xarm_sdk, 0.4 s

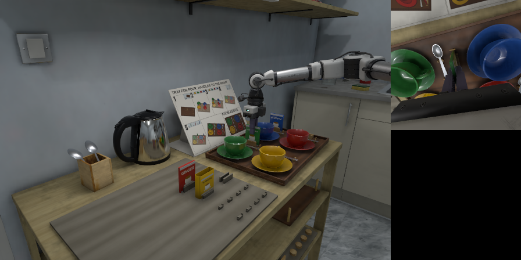R 816 111 78, 0 0 -100, 34 -94 -1, 5. Base. Camera 10 827 461, 83 -44 -34, -47 -88 -1
arm.set_servo_cartesian([816.4, 110.9, 78.4, -179.7, 0.0, 19.8])
arm.set_gripper_position(42)
base.move(0.0, 0.0, 0.0)

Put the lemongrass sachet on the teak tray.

arm.set_servo_cartesian([816.5, 110.8, 78.6, -179.7, 0.0, 19.8])
arm.set_gripper_position(189)
base.move(-0.1, 0.1, 0.0)
